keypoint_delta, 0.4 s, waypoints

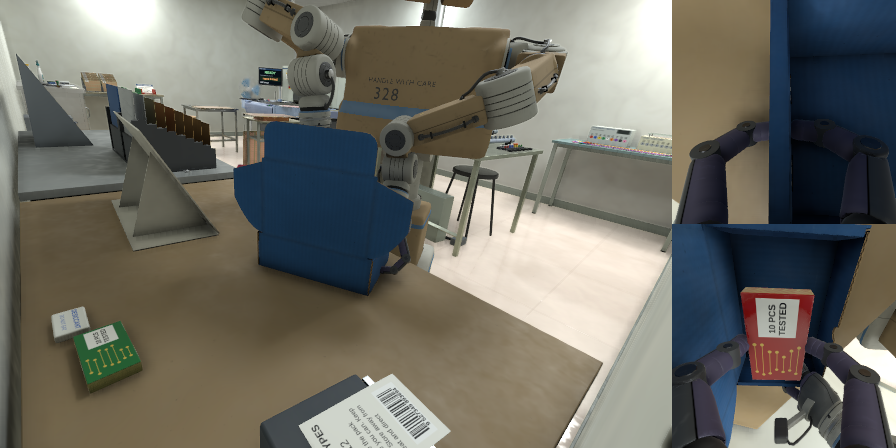R -13 218 647, 13 99 -4, 36 -1 93, 50, tips 0 -40 146, 0 26 146. L 112 343 589, -17 82 -55, -94 4 34, 4, tips 0 12 129, 0 -9 130. Base. Camera 352, 3 38 93, 100 -8 0

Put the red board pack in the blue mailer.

R501510494505498511492501484t500516497i500477493 L500503500505501498497501501t500488492i500520486 B500500500
